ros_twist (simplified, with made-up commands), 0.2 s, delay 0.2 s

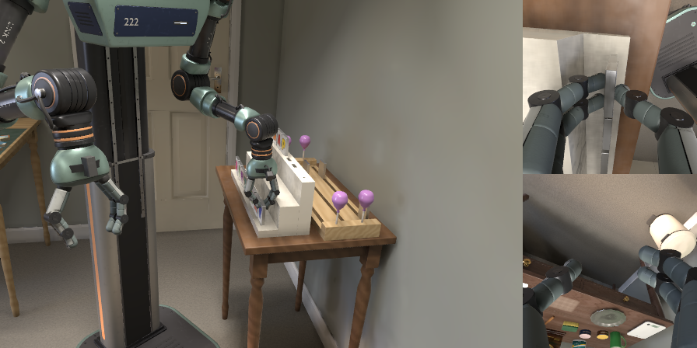R 411 -339 265, 21 0 -98, 0 100 0, 56, tips 0 -37 145, 12 36 146, -12 36 146. L 282 236 92, 4 6 -100, -54 -84 -7, 5, tips 0 12 145, 12 -11 147, -12 -11 147. Base. Camera 1022 -611 630, -62 70 -37, 73 68 6

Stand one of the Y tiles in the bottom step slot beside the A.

right_twist: {linear: {x: 0.000, y: 0.000, z: 0.000}, angular: {x: 0.00, y: 0.00, z: 0.00}}
right_gripper: {position: 0.057}
right_thumb: {thumb_x: 0.000, thumb_y: 0.000, thumb_z: 0.000}
right_index: {index_x: 0.000, index_y: 0.000, index_z: 0.000}
right_middle: {middle_x: 0.000, middle_y: 0.000, middle_z: 0.000}
left_twist: {linear: {x: -0.002, y: -0.002, z: -0.028}, angular: {x: 0.00, y: 0.00, z: 0.00}}
left_gripper: {position: 0.000}
left_thumb: {thumb_x: 0.000, thumb_y: 0.055, thumb_z: 0.022}
left_index: {index_x: 0.000, index_y: -0.033, index_z: 0.015}
left_middle: {middle_x: 0.000, middle_y: -0.033, middle_z: 0.014}
cmd_vel: {linear: {x: 0.000, y: 0.000}, angular: {z: 0.00}}
